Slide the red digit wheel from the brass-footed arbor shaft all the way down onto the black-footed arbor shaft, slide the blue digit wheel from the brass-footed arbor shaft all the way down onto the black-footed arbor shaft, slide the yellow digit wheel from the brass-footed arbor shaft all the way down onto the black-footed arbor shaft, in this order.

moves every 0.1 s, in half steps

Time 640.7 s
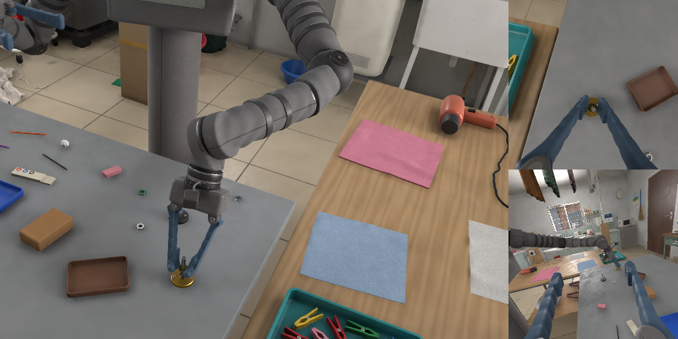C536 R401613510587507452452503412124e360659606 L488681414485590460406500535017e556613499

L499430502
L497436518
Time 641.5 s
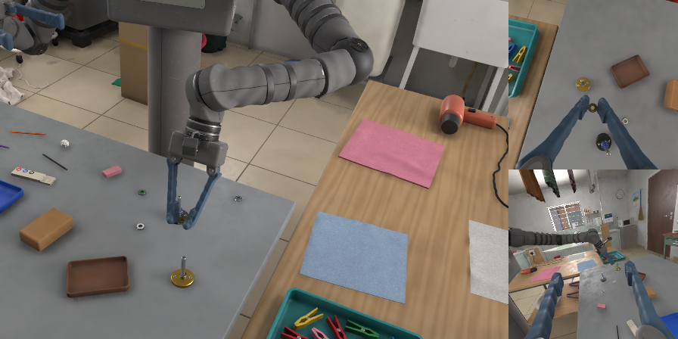C536 R401613510587507452452503412124e360659606 L485667433485590459406500535017e567607502

L483506618
L484510606
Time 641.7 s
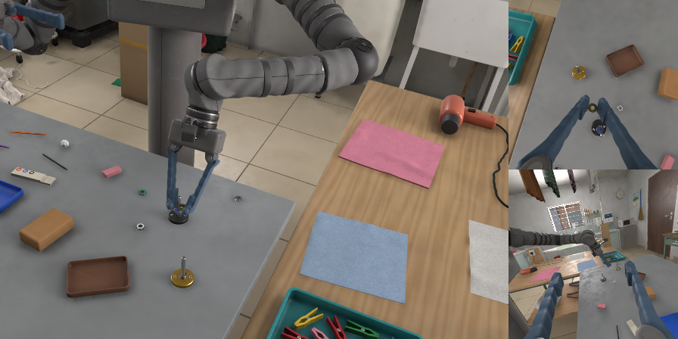C536 R401613510587507452452503412124e360659606 L484667443485590460406500535017e570607504

L486512589
L490516567
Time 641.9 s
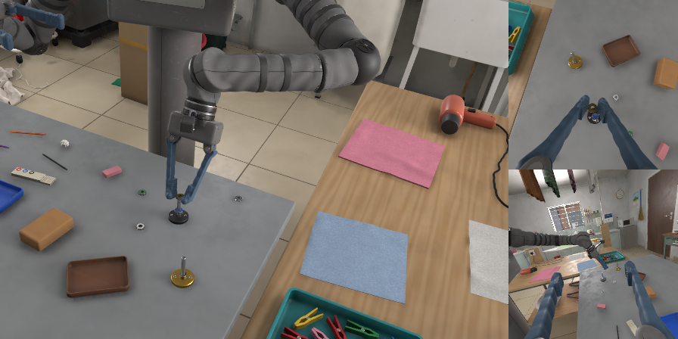C536 R401613510587507452452503412124e360659606 L483668449485590460406500535017e571608505

L493518549
L495522528
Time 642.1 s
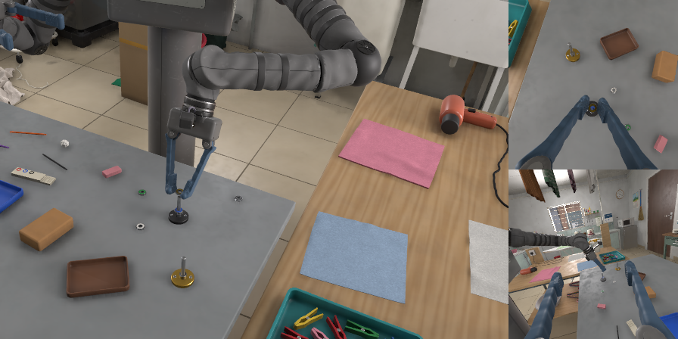C536 R401613510587507452452503412124e360659606 L482670456485590460406500535017e571609506

L499524514
L500520504
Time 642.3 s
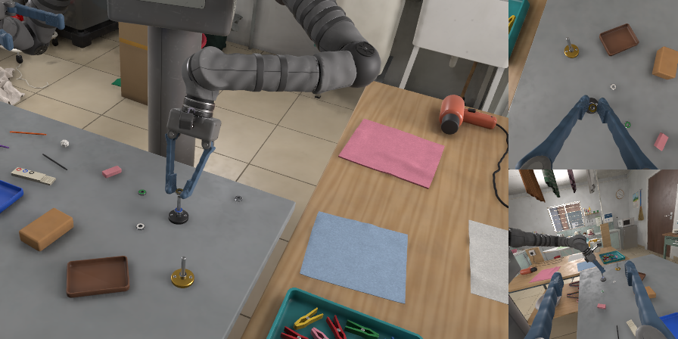C536 R401613510587507452452503412124e360659606 L481672457485591460406500535017e572610506

hold
hold
